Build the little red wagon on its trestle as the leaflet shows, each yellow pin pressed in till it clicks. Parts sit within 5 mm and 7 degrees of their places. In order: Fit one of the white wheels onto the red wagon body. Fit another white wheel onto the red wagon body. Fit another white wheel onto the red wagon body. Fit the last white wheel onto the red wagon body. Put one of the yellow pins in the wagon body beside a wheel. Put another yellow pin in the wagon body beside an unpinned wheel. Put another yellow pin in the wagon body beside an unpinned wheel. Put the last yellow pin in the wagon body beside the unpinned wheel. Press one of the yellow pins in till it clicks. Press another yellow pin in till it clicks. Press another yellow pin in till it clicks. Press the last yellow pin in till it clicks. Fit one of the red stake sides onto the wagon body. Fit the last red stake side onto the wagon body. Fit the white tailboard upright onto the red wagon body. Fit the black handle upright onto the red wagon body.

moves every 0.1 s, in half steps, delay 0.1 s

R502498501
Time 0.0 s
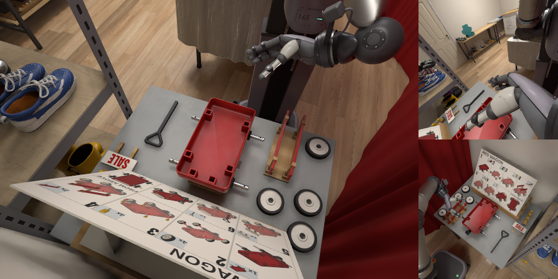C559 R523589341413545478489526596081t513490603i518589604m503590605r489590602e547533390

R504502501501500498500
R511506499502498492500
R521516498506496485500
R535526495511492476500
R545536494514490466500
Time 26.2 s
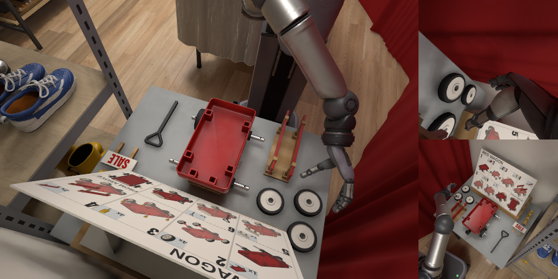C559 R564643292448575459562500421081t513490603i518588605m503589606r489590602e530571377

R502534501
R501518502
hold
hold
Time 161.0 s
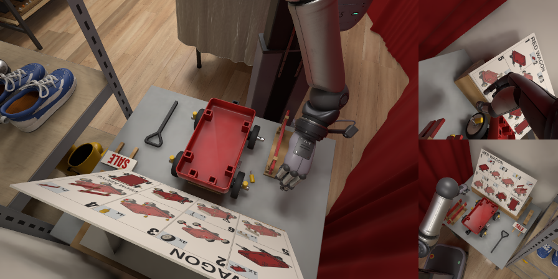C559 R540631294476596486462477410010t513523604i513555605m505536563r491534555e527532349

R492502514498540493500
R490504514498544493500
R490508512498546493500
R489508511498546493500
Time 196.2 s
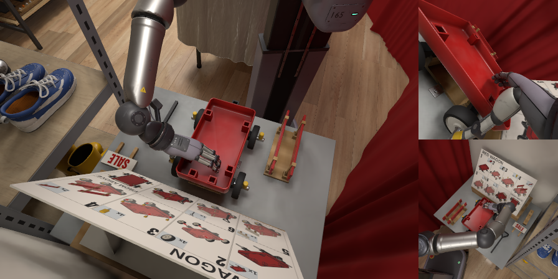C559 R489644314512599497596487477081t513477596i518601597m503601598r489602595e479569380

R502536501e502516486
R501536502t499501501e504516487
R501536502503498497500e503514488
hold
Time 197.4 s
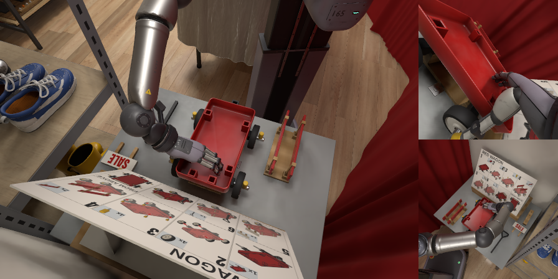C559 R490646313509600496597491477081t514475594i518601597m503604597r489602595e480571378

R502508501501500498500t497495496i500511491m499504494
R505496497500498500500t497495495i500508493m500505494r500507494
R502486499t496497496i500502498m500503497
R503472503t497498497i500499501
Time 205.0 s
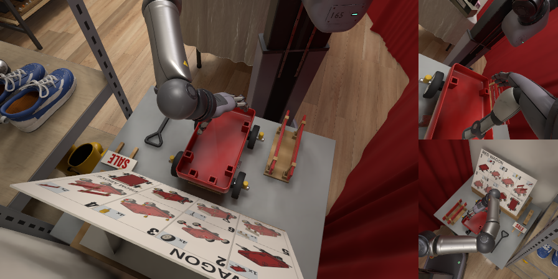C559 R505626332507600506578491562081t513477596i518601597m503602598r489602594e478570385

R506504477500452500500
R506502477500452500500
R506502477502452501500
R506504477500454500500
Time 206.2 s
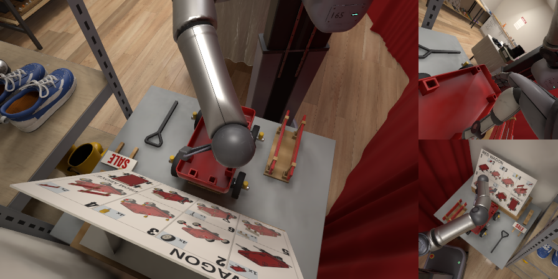C559 R507628321500599511504489599081t513477596i518601597m503602598r489602594e492561359

R506502477500452500500e538476469
R504502478500452500500e537476473
R504504478500452500500e534480476
R504504478500452500500
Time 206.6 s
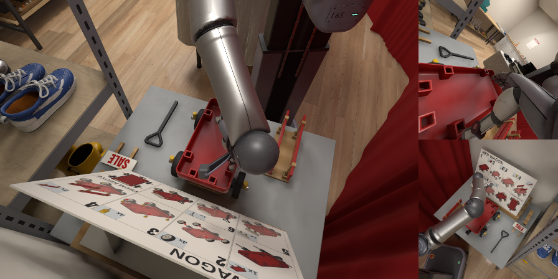C559 R508629317497599511477489597081t513477596i518601597m503602598r489602594e499556353

R506506479502452501500
R506512479502452501500
R506520479500452500500
R506526479500452500500
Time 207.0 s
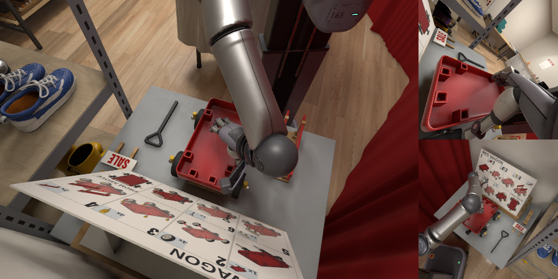C559 R508631313494599510451488586081t513477596i518601597m503602598r489602594e504554350

R506530479500452500500
R505532481500454500500
R505534483500460500500
R503532488500468500500
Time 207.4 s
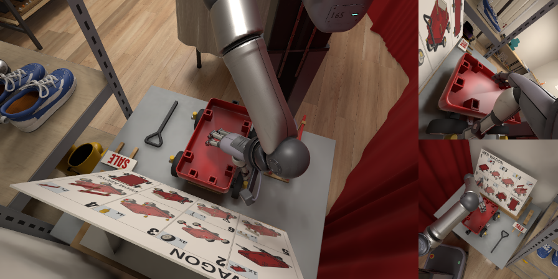C559 R509636309491599509429488569081t513477596i518601597m503602598r489602594e507555347

R504528493499480502500
R503518497
R502508501500496500500
hold
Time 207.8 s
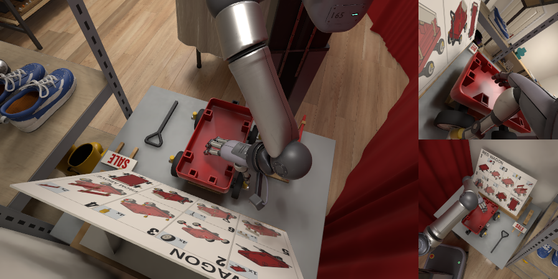C559 R509641307490599508421487561081t513477596i518601597m503602598r489602594e509557346

hold
hold
R502498501
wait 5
R501498504
hold
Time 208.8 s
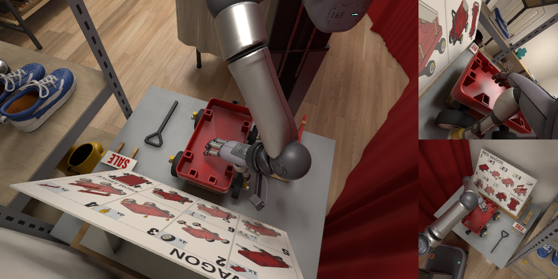C559 R509641307490599508421488560081t513477596i518601597m503602598r489602594e509557346

hold
hold
R503504503
R503510505
R500514506499500502500
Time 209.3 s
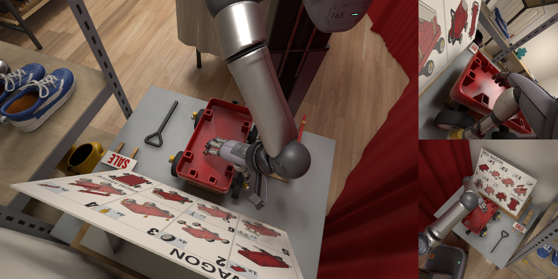C559 R509641308490599508421488560081t513477596i518601597m503602598r489602594e508557346

R498516506
R498518506
R499522504
R499526502
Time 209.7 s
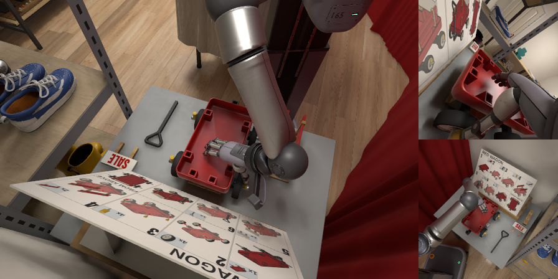C559 R508644308490599508421487560081t513477596i518601597m503602598r489602594e509558345

R499532502
R498536501
R497536503m500499501
R497536503
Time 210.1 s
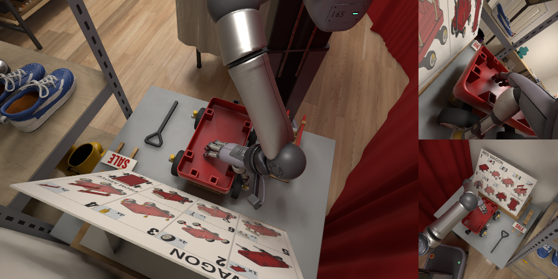C559 R509646308491599506421489560081t513476595i518601597m503604596r489602594e509560345

Rt500502501m500497502
Rm500495503
Rt500502502m500495504
Rt500502502m500494505
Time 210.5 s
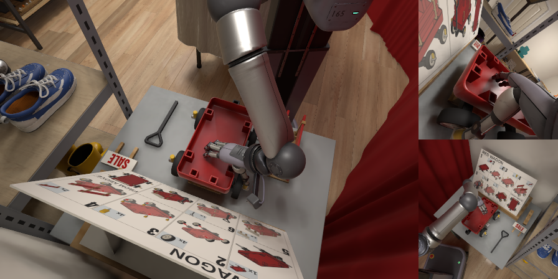C559 R509646308491599505421490561081t513476595i518602596m504605595r489602594e509560345

Rt500503502i500499501m500493505
Ri500498501m499493505
Rt499504502m499492504
Rt499505502
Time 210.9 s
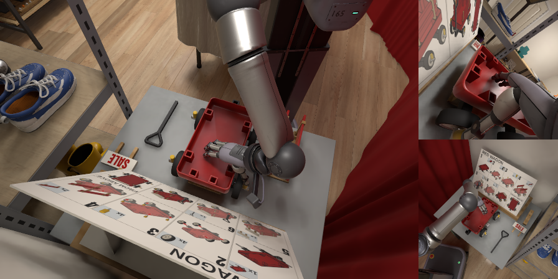C559 R508646308491599505421490561081t513476595i518601597m504604597r489602594e508560345

Rt499505503m499491504
R499526502503500503500t500496498i500510492m499502497r500509493
R501508502501500502500t501493495i500511490m499502496
R501496502499500502500t500493494i500509492m499503496
R504486499t500496495i500502498m499502497
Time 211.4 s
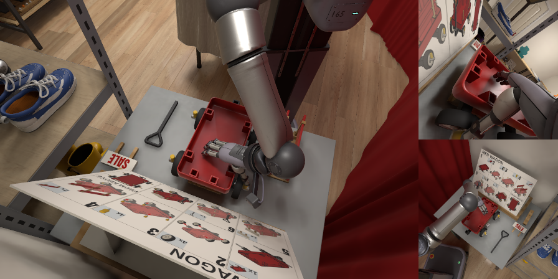C559 R508646309491599505421490561081t513473593i518608591m503607594r489609589e508560345

R506474500t499498496m500503498
R506462502t499499499
R503450503t500504505i500495505m501497504r500495504
R503440505t500505505i500495505
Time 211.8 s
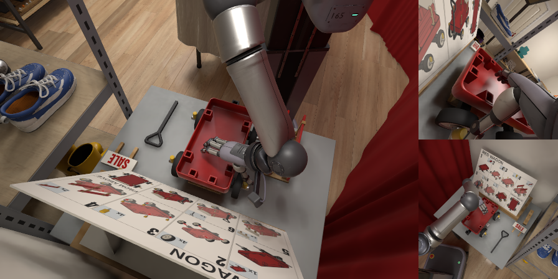C559 R509643308490599505421490560081t513469588i518610589m503610591r489611588e508557346

R506440514500498500500m500496504r500495504
R514448533502492501500i500495504m500495504r500495504
R524470556502486501500t500502501i500495503
R533494582502480501500t500502502r500497502
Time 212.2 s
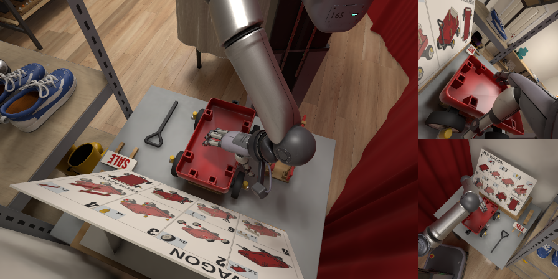C559 R510634310490599505420489559081t513473593i518605594m503605596r489605593e505552350

R539514598502476501500t500503502
R543526607502474501500i500501499
R543530606504474501500t500504502i500497502m500497501
R541532597502476501500t499500500i500500501m500499500
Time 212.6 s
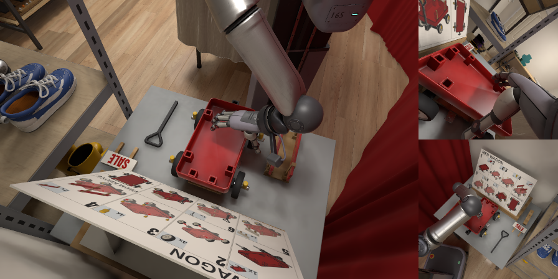C559 R515634325489599504413488548081t513476596i518601596m503602598r490602595e501549355

R532528578502482501500t500504502i500499500m500498500
R522522554502488501500t500499500i500501500m500501500
R512514530
R506508514i500501500
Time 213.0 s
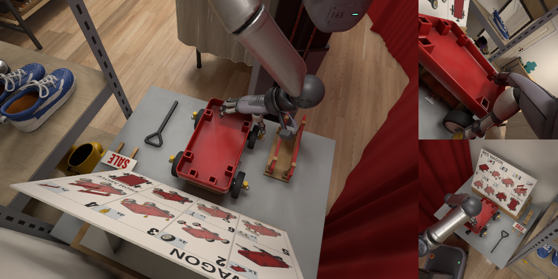C559 R521639339488599504408488538081t513479597i518600597m503600598r490602595e501549355

hold
hold
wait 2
R502506501501498498500
R500512500
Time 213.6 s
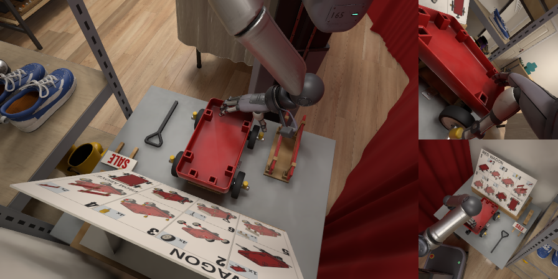C559 R521641341488599504408487537081t513477596i518601597m503601598r490602595e501550354

R498518499
R496518501
R498520501
R498522501e500518494
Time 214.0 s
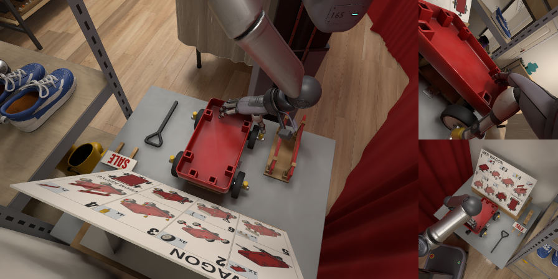C559 R521643341489599505407488536081t513477596i518601597m503601598r490602595e501551353

R499526502
R499532504t500501500
R498536501
R498538501
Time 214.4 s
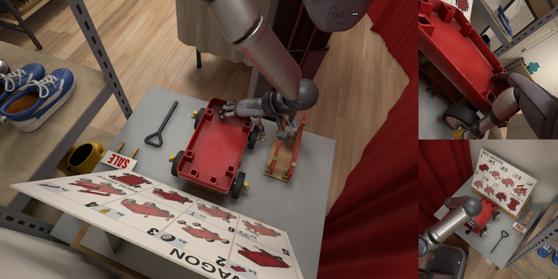C559 R521646341490599503407489536081t513476596i518601597m503603598r490602595e501553353

R498538501
Rt500502501
Rm500494503
R495536503t499503501i500498500m500493504
Ri500498501m499491505
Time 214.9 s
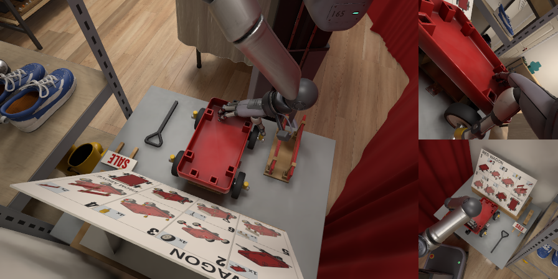C559 R521646341491600502407490536081t513476595i518603596m504607595r490602595e501553353

Rt499503502
Ri500497501m499489506
Ri500497502m500488507
Ri500497502m499487507
Rt499505503m499487507
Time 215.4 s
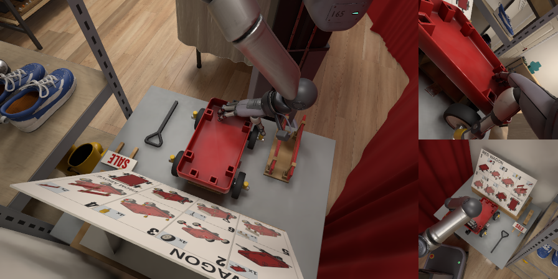C559 R521646341491600502407490536081t513475595i518601597m504606596r490602595e500553353

Rt499506503m499487506
Rt499504502i500502498m499491504r500504497
R502522501503500503500t500495496i500509492m499497499r500509493
R497502495500500500500t499502502i499501499m499488505r500501500
Rt499504503m499487506r500497503
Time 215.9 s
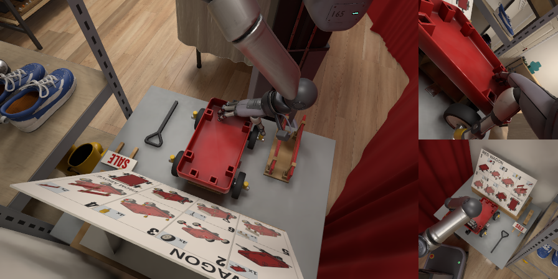C559 R521646341491600503407491536081t513475594i518604594m504606595r489606591e500553353

Rt499506504i500496503
Rt500506503m501490504r500498501
R504506499501500502500t501506503
hold
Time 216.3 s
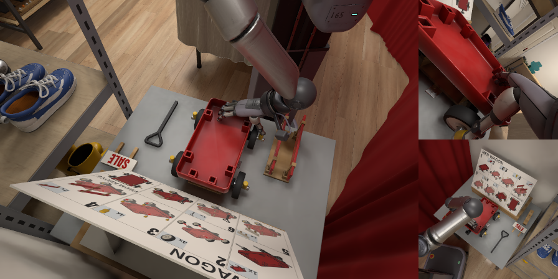C559 R520645340491600502407491536081t511475595i517602595m502600599r490603594e500553354

Rt502504502m501494502
Rm501495502
Rm501496501
Rt502503502m501497501
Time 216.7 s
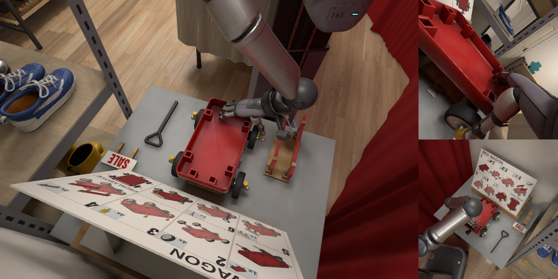C559 R521645340491600503407491536081t512477596i518602596m503599599r490603594e500552354

R498506499t502495497i500507495m501504496r500507495
R498500499t503492495i500508494m500506495r500508494
R501486498t503493494m500510492r500506495
R502468499t503495495m500508495
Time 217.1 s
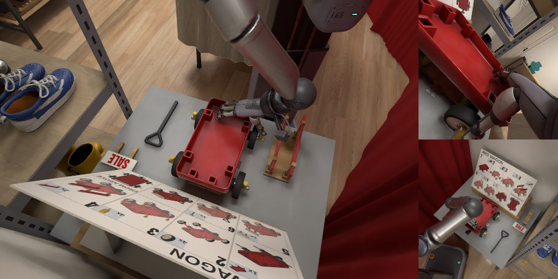C559 R520646340492600502407491536081t513471592i518609591m504604595r489610589e500553354

R504458499t499498497
R504460501t498500499
R501470502
R502482501
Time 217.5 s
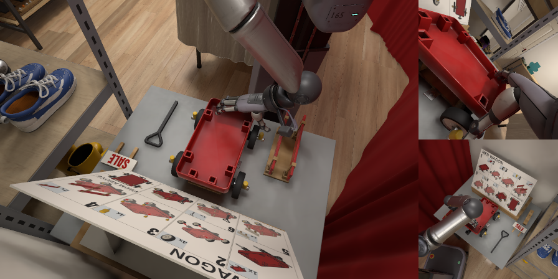C559 R521639340491600503407490536081t513469589i518610590m504610591r489611588e499550356

hold
hold
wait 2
Rt500501502i500498503r500499500
Rt501506507i501492508m500495505r500483508
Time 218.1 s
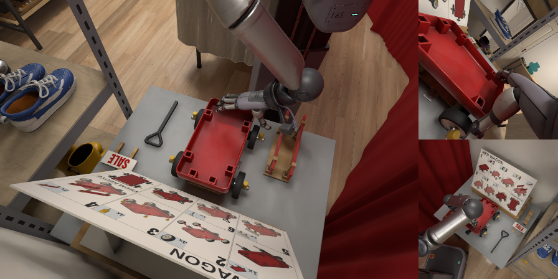C559 R521638340491600503407490536081t513469589i518610590m504610591r489611588e498548357

Rt501513511i502484512m501488510r500446505
Rt501517511i502485510m501483512r501429479
Rt502514508i501487507m501485509r502446462
Rt499509504
